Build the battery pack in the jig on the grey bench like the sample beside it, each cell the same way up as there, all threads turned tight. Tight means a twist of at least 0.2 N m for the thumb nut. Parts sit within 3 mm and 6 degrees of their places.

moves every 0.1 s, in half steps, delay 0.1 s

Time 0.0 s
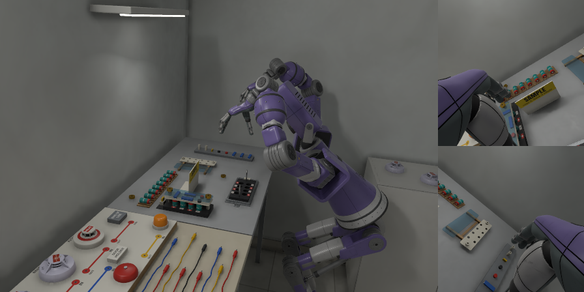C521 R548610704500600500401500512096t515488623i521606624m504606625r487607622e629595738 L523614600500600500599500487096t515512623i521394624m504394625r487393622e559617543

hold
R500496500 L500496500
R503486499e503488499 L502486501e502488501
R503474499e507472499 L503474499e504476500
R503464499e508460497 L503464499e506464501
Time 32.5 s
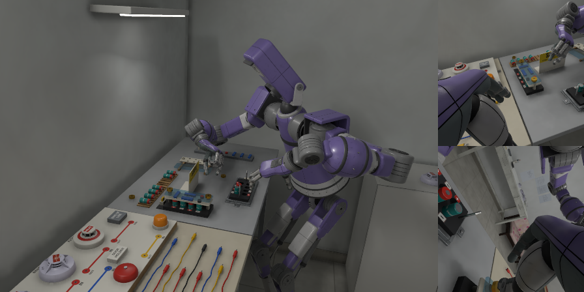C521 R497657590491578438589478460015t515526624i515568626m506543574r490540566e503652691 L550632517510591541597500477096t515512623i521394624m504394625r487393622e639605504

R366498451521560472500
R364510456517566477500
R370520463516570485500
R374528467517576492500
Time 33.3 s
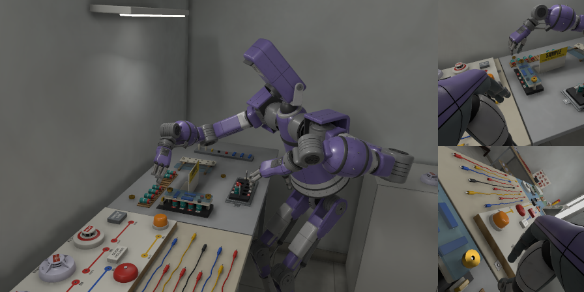C521 R445665576470594484506486401015t515526624i515568626m506543574r490540566e491644670 L550632517510591541597500477096t515512623i521394624m504394625r487393622e639605504

R454568504524546511500
R478558505516528507500
R493542506
R498524504
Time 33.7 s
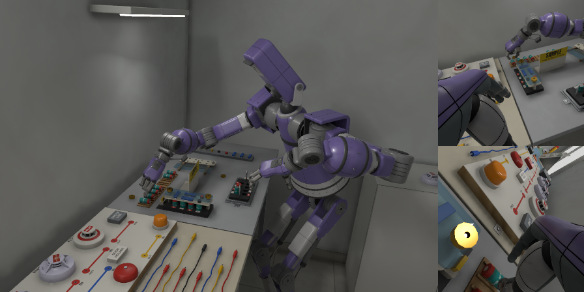C521 R436677577464593508477500403015t515526624i515568626m506543574r490540566e491646662 L550632517510591541597500477096t515512623i521394624m504394625r487393622e639605504

R501512503
R502504501500500500500
hold
hold
R502504496
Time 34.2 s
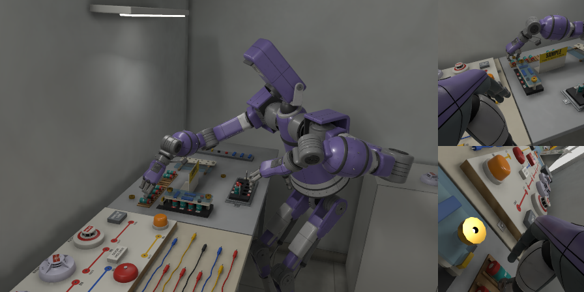C521 R436679578463593509477500403015t515526624i515568626m506543574r490540566e492647662 L550632517510591541597500477096t515512623i521394624m504394625r487393622e639605504

R505510494
R504516495
R501520498
R500524500
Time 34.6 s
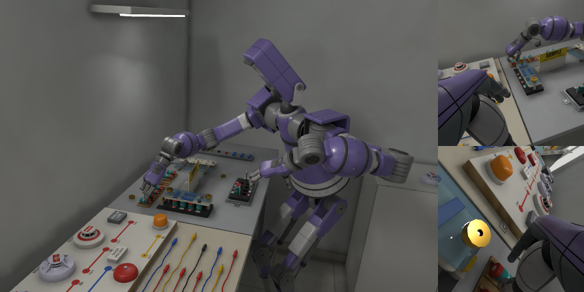C521 R437681577463593508477500403015t515526624i515568626m506543574r490540566e492648661 L550632517510591541597500477096t515512623i521394624m504394625r487393622e639605504

R500524500
R500520500
R500514500
R500508500
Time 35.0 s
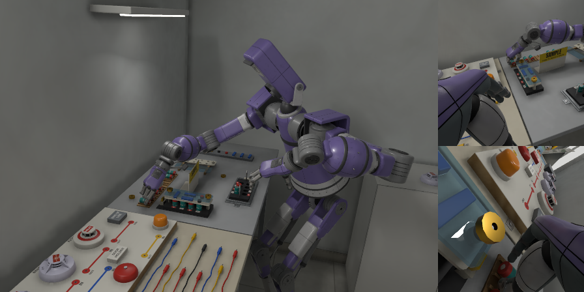C521 R436686577463593508477500403015t515526624i515568626m506543574r490540566e493649661 L550632517510591541597500477096t515512623i521394624m504394625r487393622e639605504

hold
hold
hold
hold
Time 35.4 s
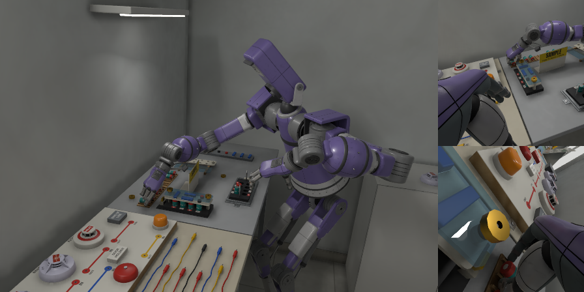C521 R436687577463593509477500403015t514526624i515568626m506543574r490540566e494650661 L550632517510591541597500477096t515512623i521394624m504394625r487393622e639605504

Rt501499500
Ri500495500
hold
Ri500495500
Rt501506499i501493498m500501500r500500499
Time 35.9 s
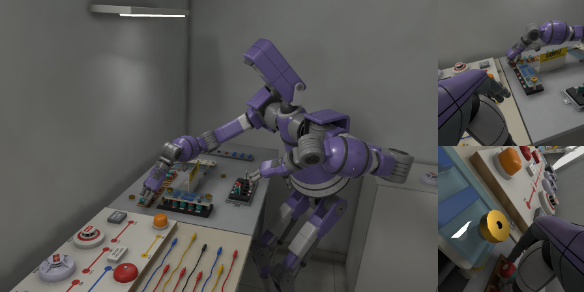C521 R436687577463593508477500403014t515526624i515566626m506543574r490540566e493650661 L550632517510591541597500477096t515512623i521394624m504394625r487393622e639605504

R499494502t501507499m500501498r500500498
R500480500t501508499i501493498m500500497r500500497
R502460501t500506499m500500497
R507438503497500497500t500506499i501493499m500500497r500500497
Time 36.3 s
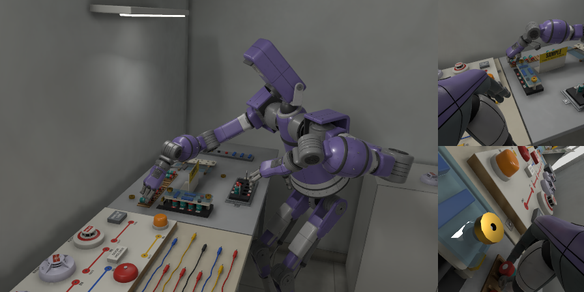C521 R436684577463593509477500403009t515529624i516563625m506544572r490540564e493649661 L550632517510591541597500477096t515512623i521394624m504394625r487393622e639605504

R523418513492500490500t500508498i501492498m500500497r500500497
R545402527483500479500m500500497e488472545
R571400541476498470500t501511497i501491497m500500497r500500497
R591410552474496460500t501512497i501489496m500500497
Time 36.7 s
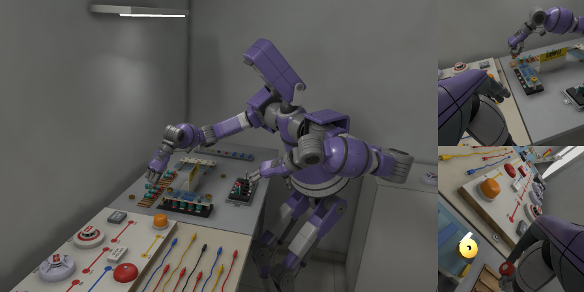C521 R444666580473596500477494403009t515529624i516562625m506544568r490540560e491645666 L550632517510591541597500477096t515512623i521394624m504394625r487393622e639605504

R602432557475496454500t501513497i501488496m500500497r500501497
R608444562475494449500t501515496i502486496m500500497
R614460564479492444500t501516495i502486495m500501498
R617470566482490442500t502517495i503484495r500502499
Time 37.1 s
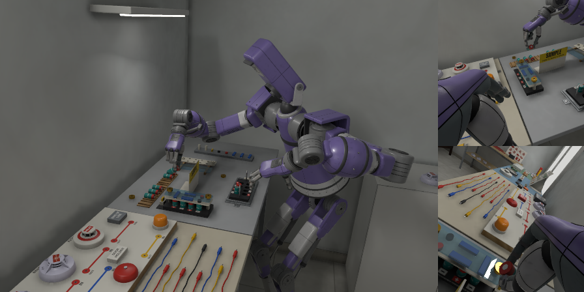C521 R467652592505598482477484404008t515530624i515562625m507544565r490541557e494644682 L550632517510591541597500477096t515512623i521394624m504394625r487393622e639605504

R617482562490492440500t502518495i503482494
R617492562495492438500t502519494i503481493m500500499
R621504563501492435500
R617516562505494436500
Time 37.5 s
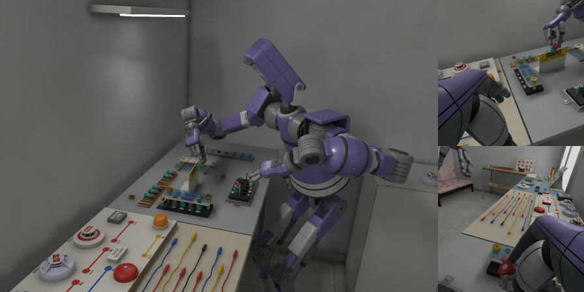C521 R493649606547586477476488404008t515530624i515562625m507545563r490543556e503645698 L550632517510591541597500477096t515512623i521394624m504394625r487393622e639604504

R618528560512498435500
R618542560516500435500
R609560556519504438500
R597582548521506444500
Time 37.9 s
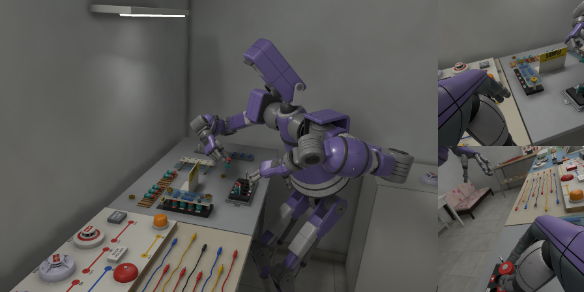C521 R519655619580558484476507403008t515530624i515562625m507545563r490543556e516644713 L550632517510591541597500477096t515512623i521394624m504394625r487393622e639604504

R573588537517504457500
R543582522511502476500
R516562509506502492500
R505542502
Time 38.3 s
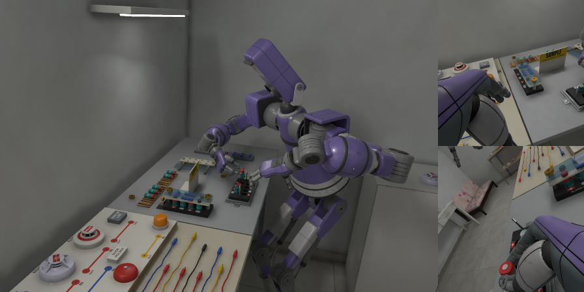C521 R532671626592537486477524406008t515530624i515562625m507545563r490543556e528645721 L550632517510591541597500477096t515512623i521394624m504394625r487393622e639605504

R502524501500500500500
Rt501513496i502487496r500500499
Rt501508498i501492498m500501499
hold
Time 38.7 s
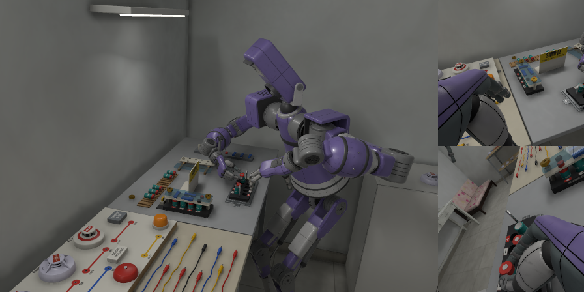C521 R533676626592536486476524406008t515530624i515562625m507545563r490543556e530647720 L550632517510591541597500477096t515512623i521394624m504394625r487393622e639604504

hold
R498498499502498505500
R498496499502496514500
R500498500502496516500
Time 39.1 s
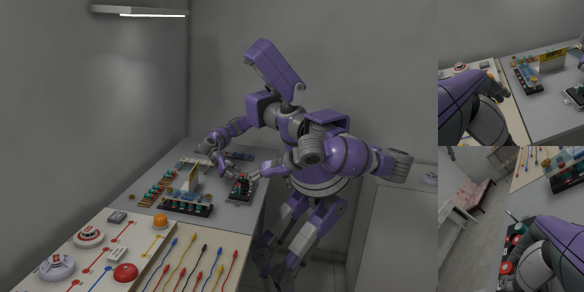C521 R532675626591539487477524406009t515530624i515563626m507546562r490543556e530647720 L550632517510591541597500477096t515512623i521394624m504394625r487393622e639605504

R500502500
R500506500
R500506500
R500506500
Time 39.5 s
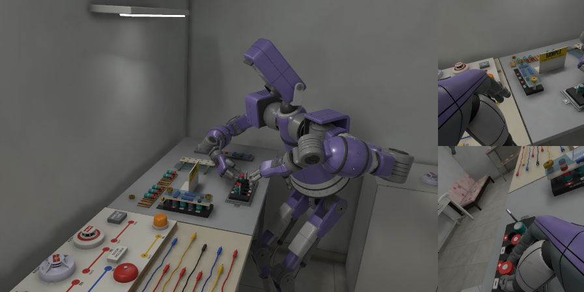C521 R532676626589544489476523406009t515530624i515563626m507546562r490543556e529646720 L550632517510591541597500477096t515512623i521394624m504394625r487393622e639605504

R501506498
R499506497
R497504497
R499504497499500502500
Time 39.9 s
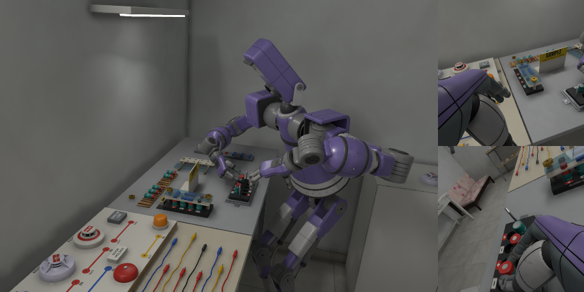C521 R532677625589544489477523406009t516530624i515563626m507546562r490543556e529646720 L550632517510591541597500477096t515512623i521394624m504394625r487393622e639604504

R501504498497500503500t500511497i502489497
R503504503489500504500t499510497i502490497
R503506508482500505500t498512497i502488497
R504508511478500505500t498514496i502486495m500500501
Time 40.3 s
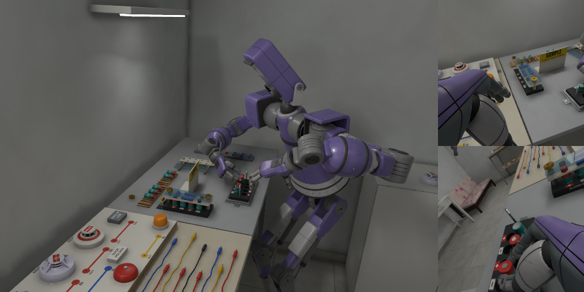C521 R532678626588545486476518405009t517530624i516562626m507546562r490543556e530647720 L550632517510591541597500477096t515512623i521394624m504394625r487393622e639604504

R499500497507500499500t498517495i502484494
hold
hold
Rt501517495
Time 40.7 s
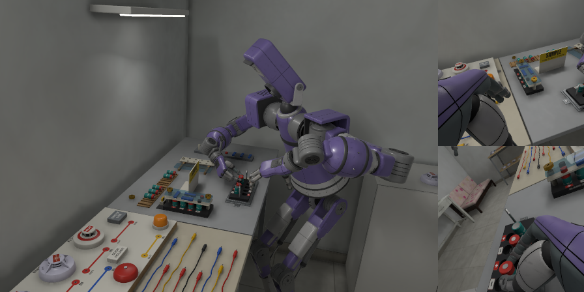C521 R532678625588545487476519405009t515530624i515562625m507545563r490543556e530647720 L550632517510591541597500477096t515512623i521394624m504394625r487393622e639605504

hold
hold
Rt501511497i502489497
R500496500t500508498i501492498
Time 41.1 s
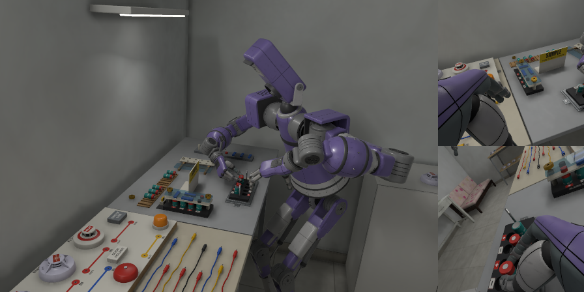C521 R532678626588546487476519405009t515530624i515562625m507545563r490543556e530647720 L550632517510591541597500477096t515512623i521394624m504394625r487393622e639605504

R500492500
R502490501495500502500
R502492505487500505500t502509498
R503496508481500507500
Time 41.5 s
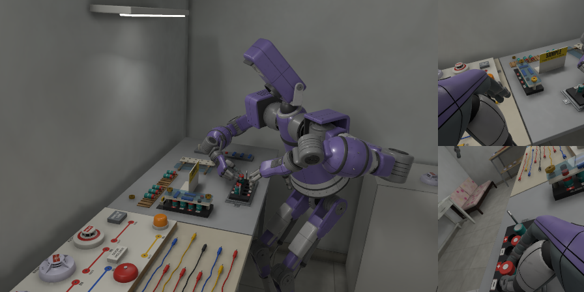C521 R532676626588546486476516404009t514530624i515563625m507545563r490543556e530646721 L550632517510591541597500477096t515512623i521394624m504394625r487393622e639604504

R503496508479500508500
R503498508476500509500
R503498508476500509500
R503498508478500510500
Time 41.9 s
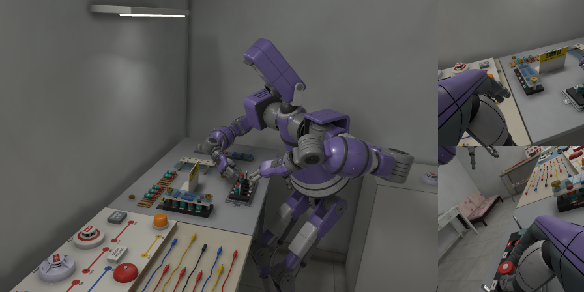C521 R533676627585548478475499403009t514530624i515563625m507545563r490543556e536646723 L550632517510591541597500477096t515512623i521394624m504394625r487393622e639604504

R503498508478500510500
R505498509477500507500
R505498509477498507500
R504498506481498507500
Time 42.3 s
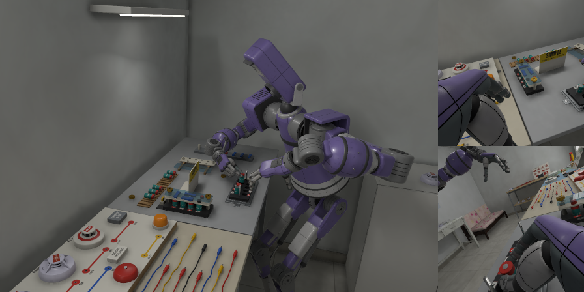C521 R533675629581549469476481405009t514530624i515563625m507545563r490543556e543649723 L550632517510591541597500477096t515512623i521394624m504394625r487393622e639605504

R501498503489500504500
hold
Rt501510497i501490497
Rt502512497i502488497
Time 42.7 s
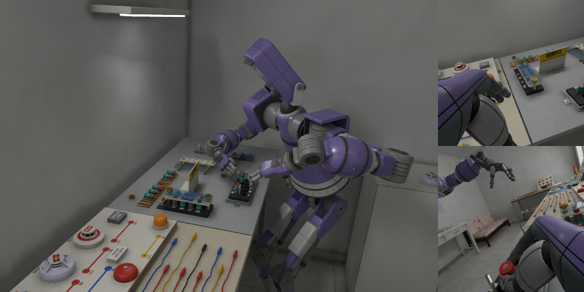C521 R533675629580549466476474406009t514530624i515563625m507545563r490543556e547651723 L550632517510591541597500477096t515512623i521394624m504394625r487393622e639604504

Rt502515495i502485495
R499504502t502517495i503483494
R499506502502500501500t502519494i503482493
R500506500i503481493
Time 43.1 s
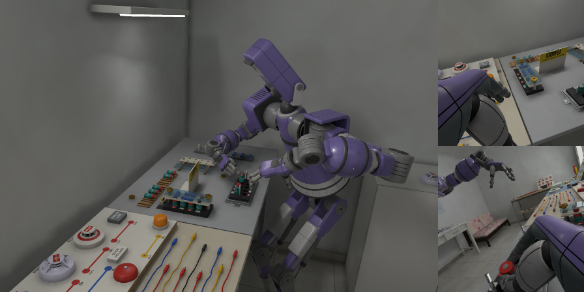C521 R533676629580549466477474406008t515531624i515562625m507545563r490543556e547651723 L550632517510591541597500477096t515512623i521394624m504394625r487393622e639604504

R500506500
R500506500
R499504502
R501504503
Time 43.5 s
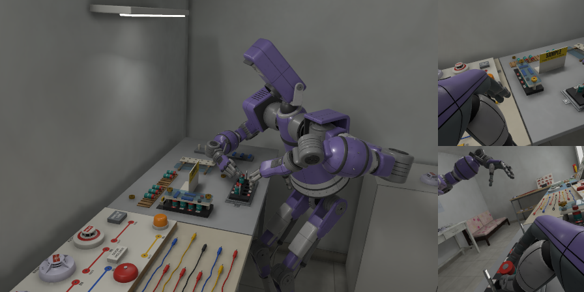C521 R533677629580550467477475406008t514531624i515562625m507545563r490543556e547651723 L550632517510591541597500477096t515512623i521394624m504394625r487393622e639605504

R501504503
R502504501503500499500
R499502497508500497500t503519493
R498502495517500497500
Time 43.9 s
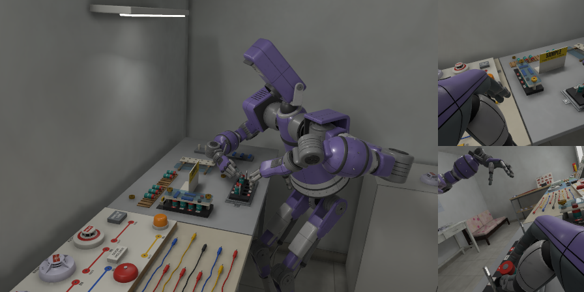C521 R533678630580550467476476406008t514531624i515562625m507545563r490543556e547651723 L550632517510591541597500477096t515512623i521394624m504394625r487393622e639605504

R497504492524500495500
R498506490524500495500
R498506490520500494500
R498506495515500496500
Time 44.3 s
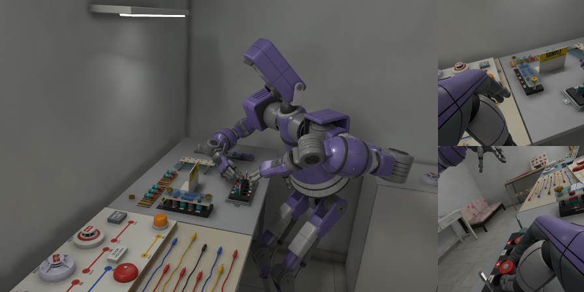C521 R533679628582552476476492403008t514531623i515562625m507546563r490543556e541648723 L550632517510591541597500477096t515512623i521394624m504394625r487393622e639604504

R497508497510500498500
R499508497
R501506498
R500504500t504519494
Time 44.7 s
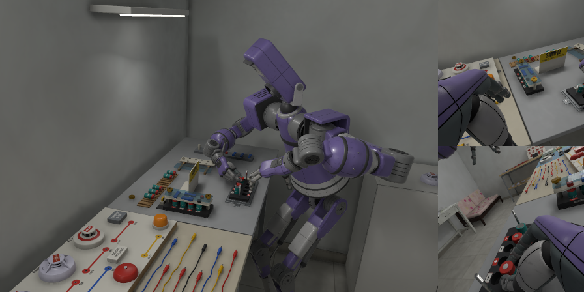C521 R533680627583551479476499403008t514531623i515562625m507546563r490543556e538648722 L550632517510591541597500477096t515512623i521394624m504394625r487393622e639605504

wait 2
Rt503517495i503484495
Rt501507498i501493498
Rt500499500i500501500
hold
